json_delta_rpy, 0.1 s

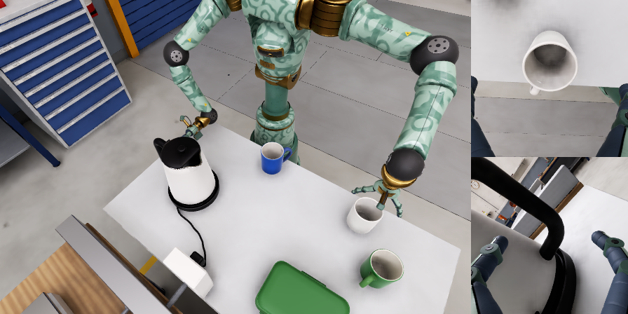R 418 -162 95, 100 -5 -2, -5 -70 -71, 64, tips 0 -38 96, 0 37 97. L 308 487 176, 0 0 -100, 0 -100 0, 83, tips 0 58 92, 0 -57 92. Camera 755 430 823, -45 -41 -79, -60 79 -7

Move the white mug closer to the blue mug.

{"right": {"position": {"x": 2.1, "y": 1.4, "z": -2.7}, "rotation": {"roll": -1.0, "pitch": -0.3, "yaw": 1.0}, "grip": 0.77}}
